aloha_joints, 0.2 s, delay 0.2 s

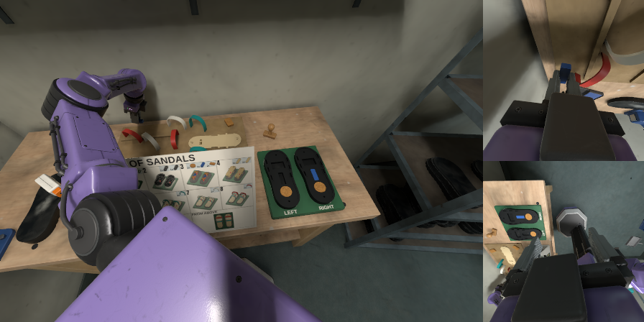R joints 156 50 57 97 80 136 -151, 420 -259 449, 0 0 -100, -62 -78 0, 94. L joints 125 69 7 49 -49 -74 -66, 362 799 79, -19 33 -92, -86 -52 -1, 17. Torso joints 825. Base. Head 34 55. Camera 110 41 649, 47 32 -82, 56 -83 0
[2.182, 1.206, 0.126, 0.863, -0.863, -1.290, -1.156, 0.18, 2.721, 0.867, 0.998, 1.689, 1.401, 2.375, -2.643, 1.00, 0.825, 0.000, 0.000, 0.000, 0.594, 0.965]

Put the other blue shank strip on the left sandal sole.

[2.576, 1.158, -0.069, 1.214, -0.864, -1.479, -0.625, 0.12, 2.720, 0.866, 0.998, 1.688, 1.401, 2.374, -2.644, 1.00, 0.824, 0.000, 0.000, 0.000, 0.593, 0.963]
